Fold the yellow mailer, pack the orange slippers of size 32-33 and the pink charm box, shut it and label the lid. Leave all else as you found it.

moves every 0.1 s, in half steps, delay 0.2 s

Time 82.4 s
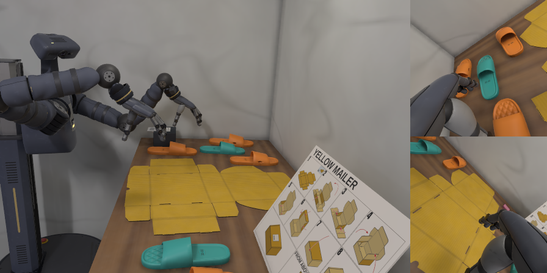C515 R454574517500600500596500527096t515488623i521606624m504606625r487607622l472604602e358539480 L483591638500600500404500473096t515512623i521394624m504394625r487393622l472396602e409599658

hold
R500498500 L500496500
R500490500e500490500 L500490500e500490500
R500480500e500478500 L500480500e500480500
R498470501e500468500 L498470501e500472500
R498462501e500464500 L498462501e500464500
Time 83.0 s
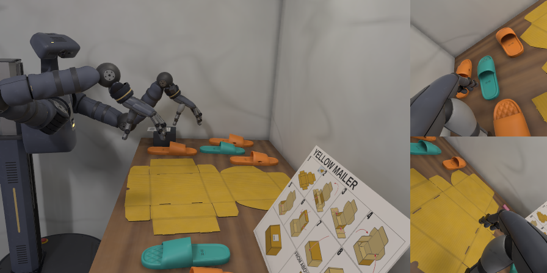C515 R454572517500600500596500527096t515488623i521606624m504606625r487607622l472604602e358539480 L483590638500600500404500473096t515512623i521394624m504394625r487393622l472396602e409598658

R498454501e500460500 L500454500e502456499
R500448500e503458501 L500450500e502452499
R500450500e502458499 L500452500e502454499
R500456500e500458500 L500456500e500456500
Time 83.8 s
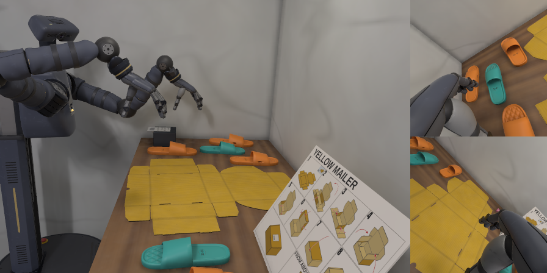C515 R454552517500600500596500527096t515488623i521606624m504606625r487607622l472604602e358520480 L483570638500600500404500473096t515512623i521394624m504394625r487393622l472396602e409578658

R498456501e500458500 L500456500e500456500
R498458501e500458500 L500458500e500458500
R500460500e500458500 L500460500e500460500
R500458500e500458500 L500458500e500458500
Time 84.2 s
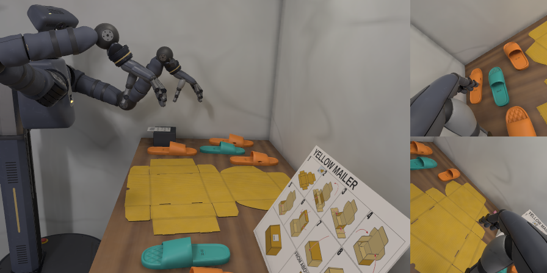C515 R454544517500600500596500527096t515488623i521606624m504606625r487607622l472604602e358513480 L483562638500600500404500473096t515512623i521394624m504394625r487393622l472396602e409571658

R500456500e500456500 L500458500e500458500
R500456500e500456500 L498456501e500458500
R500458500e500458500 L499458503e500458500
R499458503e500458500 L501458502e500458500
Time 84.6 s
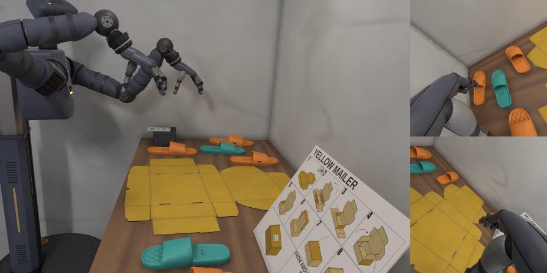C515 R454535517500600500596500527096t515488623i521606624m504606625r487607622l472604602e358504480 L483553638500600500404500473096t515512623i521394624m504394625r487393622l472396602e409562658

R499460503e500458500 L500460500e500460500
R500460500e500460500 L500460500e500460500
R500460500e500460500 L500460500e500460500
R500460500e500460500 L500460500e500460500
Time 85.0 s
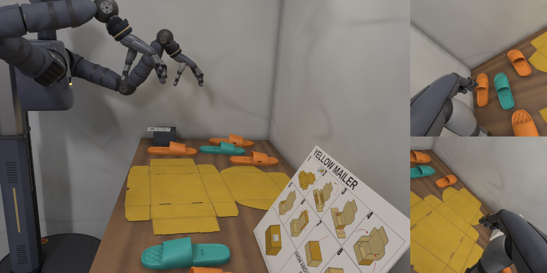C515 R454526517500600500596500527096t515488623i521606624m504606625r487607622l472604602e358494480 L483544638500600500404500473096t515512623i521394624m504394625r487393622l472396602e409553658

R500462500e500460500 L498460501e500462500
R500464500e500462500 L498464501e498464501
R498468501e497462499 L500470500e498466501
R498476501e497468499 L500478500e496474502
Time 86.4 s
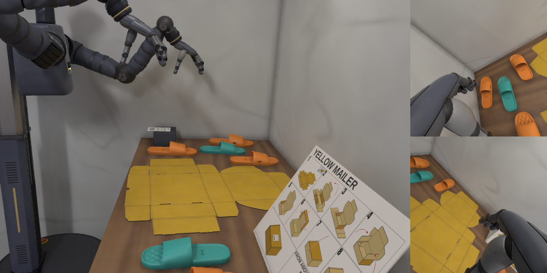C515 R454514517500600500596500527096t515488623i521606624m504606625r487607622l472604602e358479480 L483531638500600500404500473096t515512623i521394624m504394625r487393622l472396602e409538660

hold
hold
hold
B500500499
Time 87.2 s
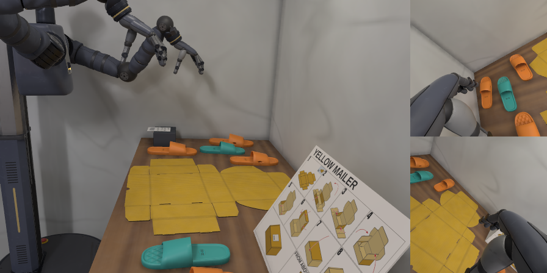C515 R453514516500600500596500526096t515488623i521606624m504606625r487607622l472604602e357479480 L483531637500600500404500474096t515512623i521394624m504394625r487393622l472396602e410537662

B504500468
R499500498 L501500497 B505500462
B506500457
R497498499 L499498498 B508500452
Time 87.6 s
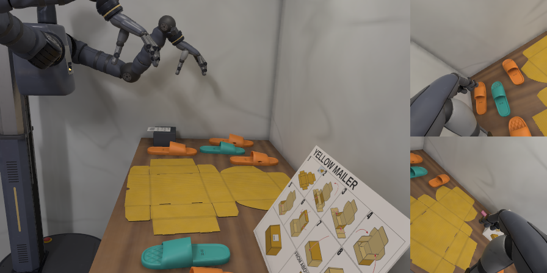C515 R447514506500600500598500518096t515488623i521606624m504606625r487607622l472604602e346480478 L487532624500600500402500482096t515512623i521394624m504394625r487393622l472396602e417537654

B508500447
B509500442
R499500498 B509499437
B510499432
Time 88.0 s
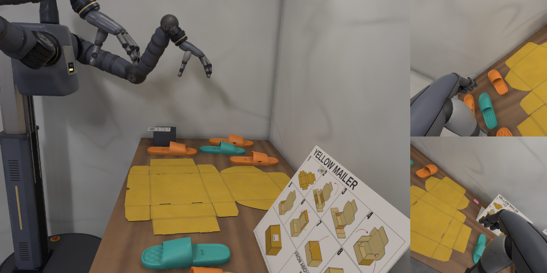C515 R436514493500600500600500505096t515488623i521606624m504606625r487607622l472604602e334479477 L491531604500600500400500495096t515512623i521394624m504394625r487393622l472396602e425537645

B510499429
L499498498 B511499427
B512499423
B512499420
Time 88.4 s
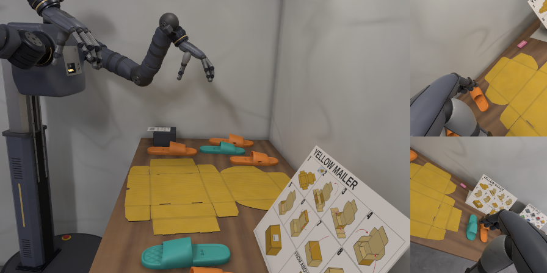C515 R415514474500600500599500485096t515488623i521606624m504606625r487607622l472604602e313480480 L492531573500600500401500515096t515512623i521394624m504394625r487393622l472396602e435537626

B512499418
L497500499 B512499417
B513499415
R498500501 B513499414
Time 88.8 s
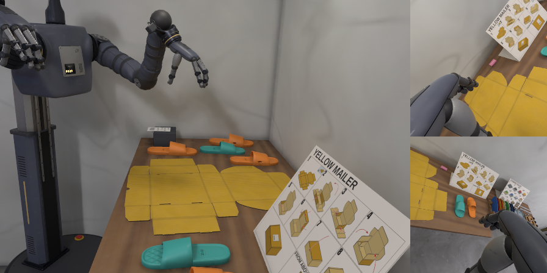C515 R387514459500600500593500462096t515488623i521606624m504606625r487607622l472604602e288480488 L484531536500600500407500538096t515512623i521394624m504394625r487393622l472396602e441537601

R498500501 B513499414
B512499415
B512499415
B512499416
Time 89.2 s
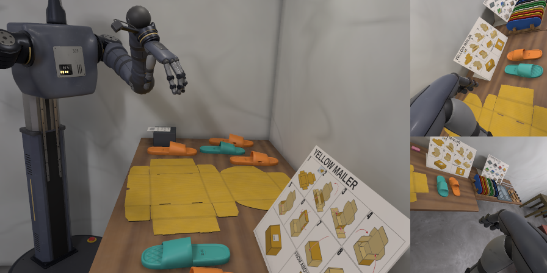C515 R353514449500600500580500440096t515488623i521606624m504606625r487607622l472604602e265480503 L467531499500600500420500560096t515512623i521394624m504394625r487393622l472396602e442537573

B513499418
B512499420
L503500501 B511499423
B511499426
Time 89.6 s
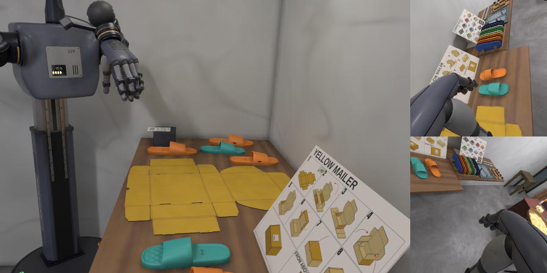C515 R318514450500600500562500422096t515488623i521606624m504606625r487607622l472604602e247480524 L441531469500600500438500578096t515512623i521394624m504394625r487393622l472396602e435537547

B511499430
R501498502 B510499433
B509499437
B509499442
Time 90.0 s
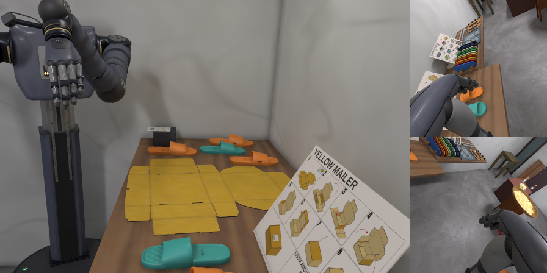C515 R285514458500600500541500409096t515488623i521606624m504606625r487607622l472604602e233480550 L409531446500600500459500591096t515512623i521394624m504394625r487393622l472396602e421537521

B508499447
R502500499 L503500501 B507499453
B506499458
B505499463
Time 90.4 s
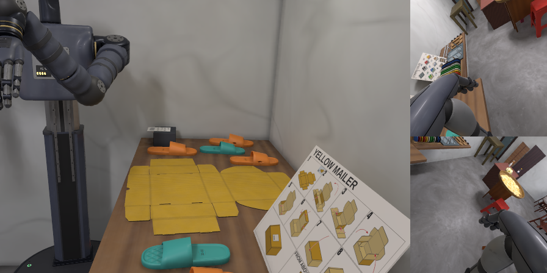C515 R266514467500600500526500404096t515488623i521606624m504606625r487607622l472604602e230480563 L387531437500600500474500596096t515512623i521394624m504394625r487393622l472396602e412537510

R503498501 B504499469
B504499475
L504498503 B503499482
R502500499 B502499488
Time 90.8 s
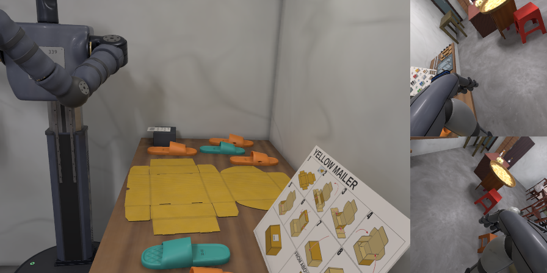C515 R252514477500600500514500401096t515488623i521606624m504606625r487607622l472604602e228480577 L368531432500600500486500599096t515512623i521394624m504394625r487393622l472396602e402537501

R504500498 L504500500 B501499494
B503499501
B509499512
B517500524
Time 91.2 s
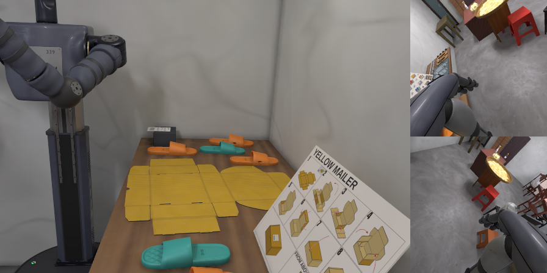C515 R249514479500600500511500401096t515488623i521606624m504606625r487607622l472604602e228480579 L364531431500600500489500599096t515512623i521394624m504394625r487393622l472396602e400537499

L503504494 B526500537
R508502489 B534501548
B541502558
R506500494 L507502496 B548503567
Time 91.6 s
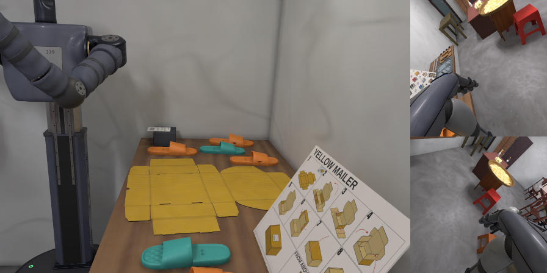C515 R255513468500600500516500401096t515488623i521606624m504606625r487607622l472604602e229480566 L372531426500600500484501599096t515512623i521394624m504394625r487393622l472396602e405537495

R505500497 B553504573
B557505577
B560505580
L504502500 B563506581
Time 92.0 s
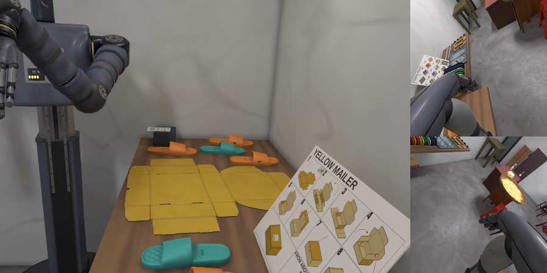C515 R282514432500600500533500406096t515488623i521606624m504606625r487607622l472604602e238480524 L405531411500600500467500594096t515512623i521394624m504394625r487393622l472396602e425537486

B564506583
B564506581
B562506577
B560505574
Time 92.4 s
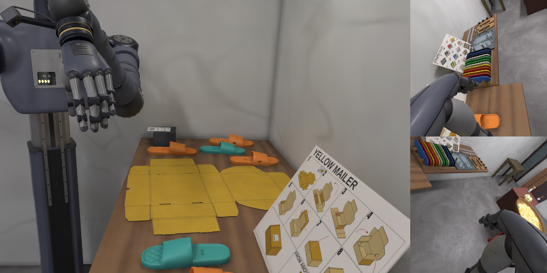C515 R328514392500600500555500417096t515488623i521606624m504606625r487607622l472604602e263480471 L452531401500600500445500583096t515512623i521394624m504394625r487393622l472396602e453537479

B556505568
B551504562
B545504554
R496496505 B538503545
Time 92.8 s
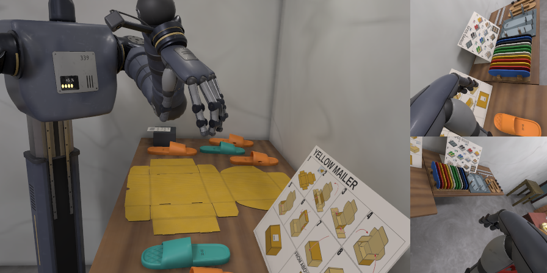C515 R379514365500600500573500431096t515488623i521606624m504606625r487607622l472604602e298479428 L498532402500600500427500569096t515512623i521394624m504394625r487393622l472396602e481537479

L495496503 B531502536
B523502526
R490498503 B515502517
L491496500 B506502508
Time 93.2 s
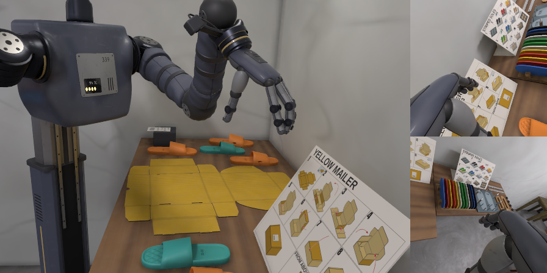C515 R418514353499600500583501444096t515488623i521606624m504606625r487607622l472604602e329479401 L530532409500600500417500556096t515512623i521394624m504394625r487393622l472396602e501537482

B497501506
B489501516
B481501531
L501498506 B473500545
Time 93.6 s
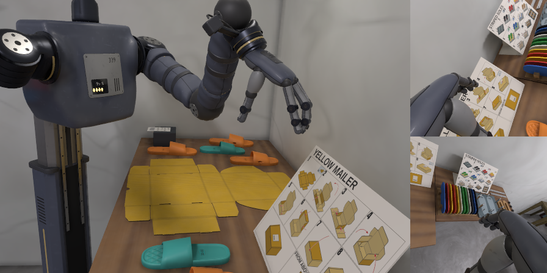C515 R422514352500600500584501445096t515488623i521606624m504606625r487607622l472604602e331480400 L533532410500600500416500555096t515512623i521394624m504394625r487393622l472396602e502537482

R503498505 B466499558
R503498505 L502498508 B460498567
R500498504 B454497573
B449496579
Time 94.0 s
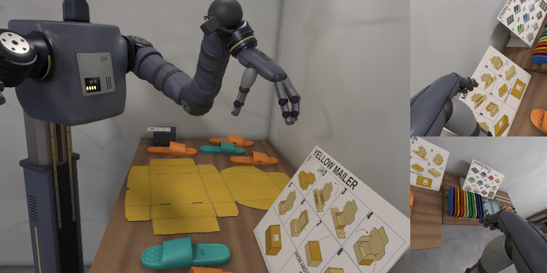C515 R427514360500600500588500453096t515488623i521606624m504606625r487607622l472604602e332480399 L532532428500600500412500547096t515512623i521394624m504394625r487393622l472396602e495537497

L496498502 B446496583
B444495585
B443495586
B443494585
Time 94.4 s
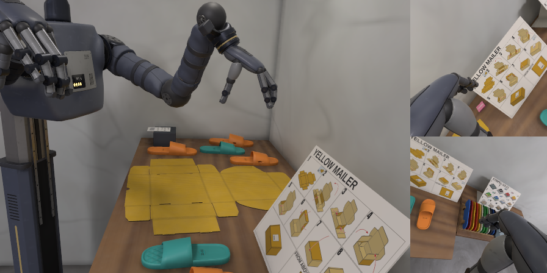C515 R439514378500600500596500473096t515488623i521606624m504606625r487607622l472604602e337480395 L526531467500600500404500527096t515512623i521394624m504394625r487393622l472396602e476537526

B444495580
B447495575
B452495568
L500500496 B457496561
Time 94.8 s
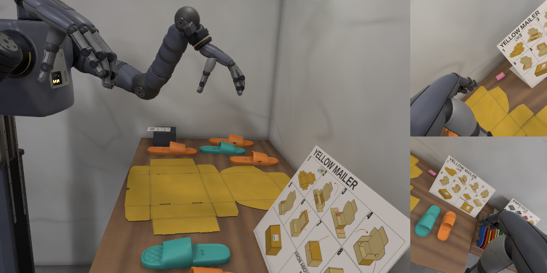C515 R447514404500600500600500500096t515488623i521606624m504606625r487607622l472604602e346479393 L508531513500600500400500500096t515512623i521394624m504394625r487393622l472396602e440537558

B463497549
B470497539
R500502496 B477498529
L504502498 B485498517
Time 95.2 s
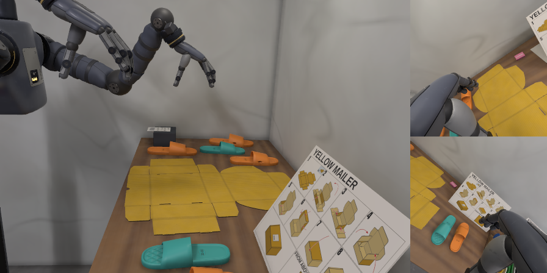C515 R449513420500600500599500516096t515488623i521606624m504606625r487607622l472604602e350479392 L491531537500600500401500484096t515512623i521394624m504394625r487393622l472396602e421537569

R501500497 L504502495
hold
R506502499
hold
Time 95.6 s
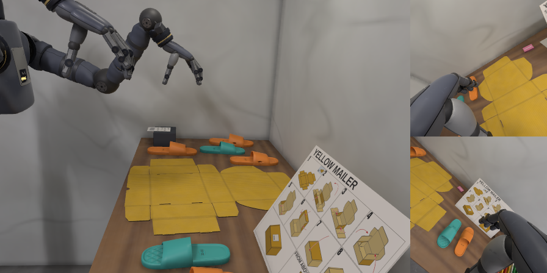C515 R447513425500600500598500522096t515488623i521606624m504606625r487607622l472604602e350480392 L482531544500600500402500478096t515512623i521394624m504394625r487393622l472396602e411537573

hold
hold
hold
hold
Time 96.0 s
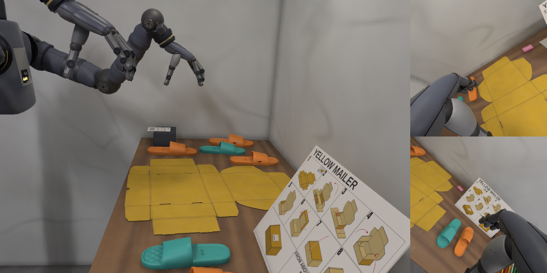C515 R448514424500600500598500522096t515488623i521606624m504606625r487607622l472604602e350480392 L484532544500600500402500478096t515512623i521394624m504394625r487393622l472396602e411537572

hold
B500500500
R501500502
R505502502497496499500
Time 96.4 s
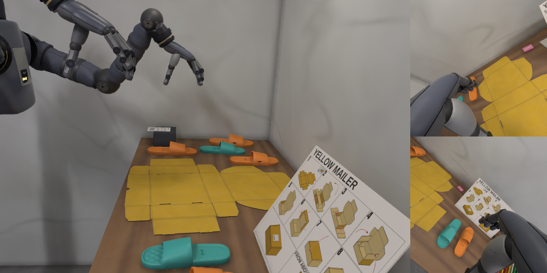C515 R448514425500600500598500522096t515488623i521606624m504606625r487607622l472604602e351480392 L483531544500600500402500478096t515512623i521394624m504394625r487393622l472396602e411537572

R514506501496494497500e517514493
R522508504495492496500e525520491
R528510505493490495500e529522491
R532514505492488493500e535530490
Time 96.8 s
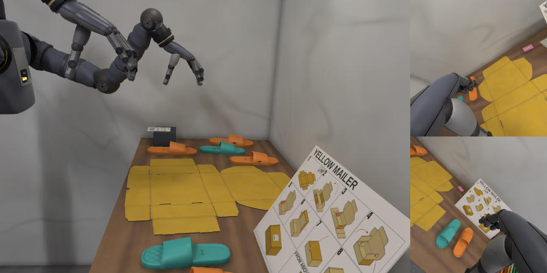C515 R449514425501600499597500524096t515488623i521606624m504606625r487607622l472604602e352481391 L483531544500600500402500478096t515512623i521394624m504394625r487393622l472396602e411537572

R538516507491486491500e542538489
R544518510490484490500e547542490
R549522510490484490500e553550492
R554524512489484488500e556556495
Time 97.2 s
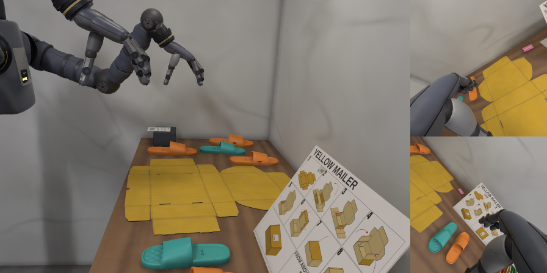C515 R457517425506600493594497533096t515488623i521606624m504606625r487607622l472604602e360487389 L483531544500600500402500478096t515512623i521394624m504394625r487393622l472396602e411537572

R558526514489484488500e558560498
R560528518488484486500e561566503
R562532519490486485500
R563536520490486485500
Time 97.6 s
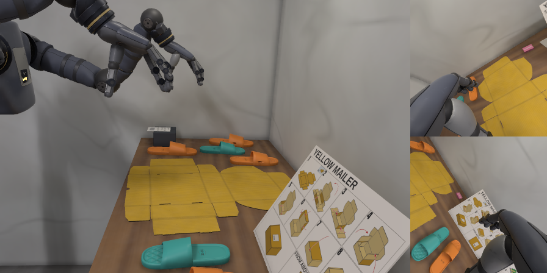C515 R469522428515598486589492545096t515488623i521606624m504606625r487607622l472604602e372499388 L483531544500600500402500478096t515512623i521394624m504394625r487393622l472396602e411537572

R565540519490488485500
R564544522490490485500e557584530
R561550524492494486500e552592538
R556556524493496488500e547596545
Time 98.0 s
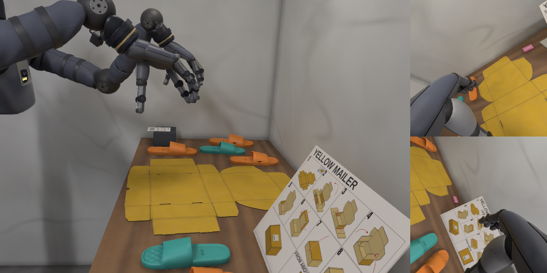C515 R485531431528594480582487555096t515488623i521606624m504606625r487607622l472604602e389521393 L483531544500600500402500478096t515512623i521394624m504394625r487393622l472396602e411537572

R554560523492498489500e543596554
R549568523491500491500e539596563
R545576524493504495500e531596570
R541584521494508497500e523592576
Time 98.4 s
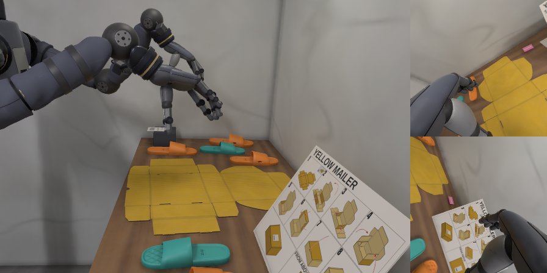C515 R496541436536590477580483558096t515488623i521606624m504606625r487607622l472604602e397537401 L483531544500600500402500478096t515512623i521394624m504394625r487393622l472396602e411537572

R536588524492510498500e517588582
R527594529491510500500e511582587
R517598532490512503500e504576591
R514596534488514504500e499568591
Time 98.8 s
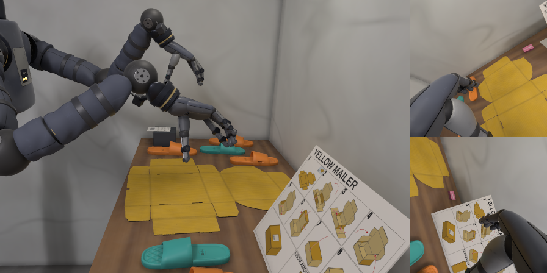C515 R506562441536588469582485554096t515488623i521606624m504606625r487607622l472604602e403561422 L483531544500600500402500478096t515512623i521394624m504394625r487393622l472396602e411537572

R511594537488516504500e497560590
R508588541486516503500e494550590
R503580544485514501500e489542585
R496572548485510501500e486534580
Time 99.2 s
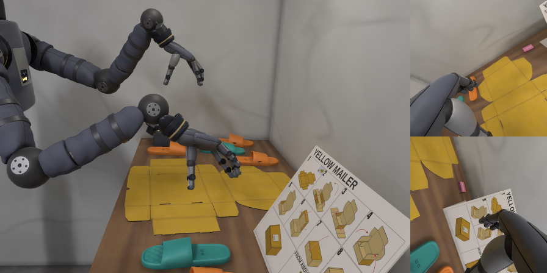C515 R509583448529587459588492546096t515488623i521606624m504606625r487607622l472604602e403574441 L483531544500600500402500478096t515512623i521394624m504394625r487393622l472396602e411537572

R493564549485508501500e485528577
R491554550485508501500e484522572
R488546550485506501500e485518565
R488540545487502500500e484514559
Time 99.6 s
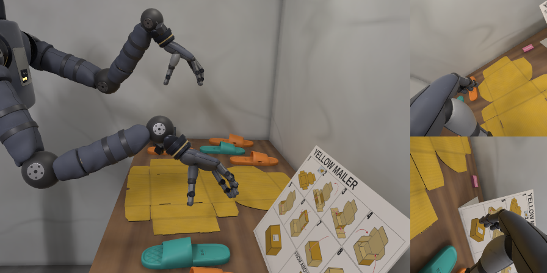C515 R508596456525583449591497541096t515488623i521606624m504606625r487607622l472604602e401579454 L483531544500600500402500478096t515512623i521394624m504394625r487393622l472396602e411537572

R486532542489502501500e485512552
R487526539489502501500e487508543
R490520533491500500500e490506537
R492514527494500501500e491504530
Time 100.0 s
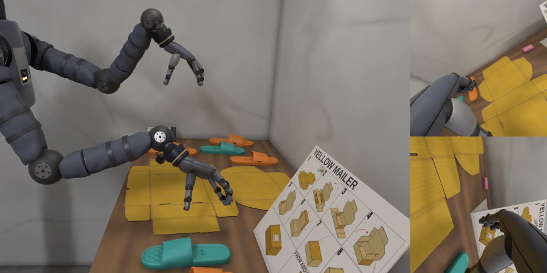C515 R506605466522578441593502538096t515488623i521606624m504606625r487607622l472604602e398583467 L483531544500600500402500478096t515512623i521394624m504394625r487393622l472396602e411537572

R494510519496500500500e494502522
R495506512
R497502504
hold
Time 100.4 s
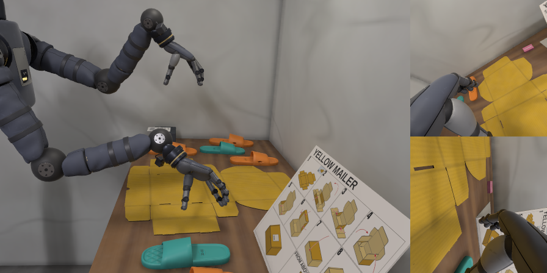C515 R504608472522574437593505537096t515488623i521606624m504606625r487607622l472604602e396584474 L483531544500600500402500478096t515512623i521394624m504394625r487393622l472396602e411537572

hold
L498518517507502501500e499506528
L495538537513506502500e497512561
L491562559520508503500e490516592
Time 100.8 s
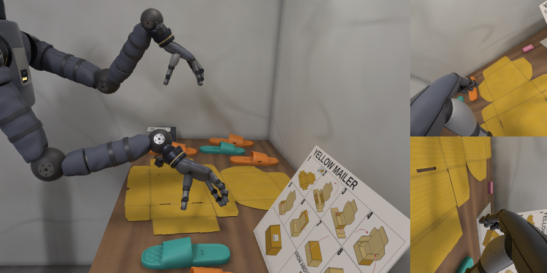C515 R504609472522574437593505537096t515488623i521606624m504606625r487607622l472604602e396584474 L483532544500600501402500478096t515512623i521394624m504394625r487393622l472396602e411537572

L488580575525510505500e483512612
L486590583531512506500e476502620
L485592586531512506500e472492615
L485592586531512506500e467498595
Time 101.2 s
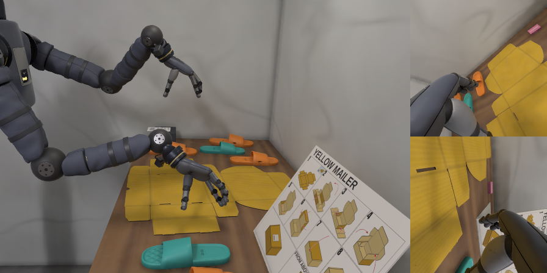C515 R504609472522574437593505537096t515488623i521606624m504606625r487607622l472604602e396584474 L481546558498598518401501485096t515512623i521394624m504394625r487393622l472396602e409540590

L487594585531512506500e463516570
L486594583531512506500e460526556
L486594583530512504500e458532548
L485592586530512504500e456538540
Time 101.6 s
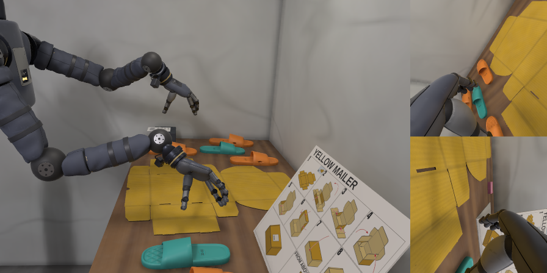C515 R504609472522574437593505537096t515488623i521606624m504606625r487607622l472604602e396584474 L478566578497591541400499494096t515512623i521394624m504394625r487393622l472396602e402541611

L486592583530510504500
L493592575528510505500
L499590562523510506500
L512584539514506501500
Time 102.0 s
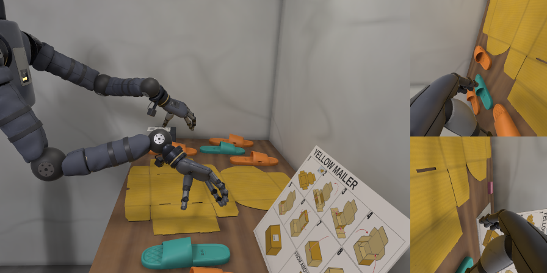C515 R504609472522574437593505537096t515488623i521606624m504606625r487607622l472604602e396584474 L476586596498580560400496502096t515512623i521394624m504394625r487393622l472396602e393548620

L522578520
L524566507
L522550502
L512526501
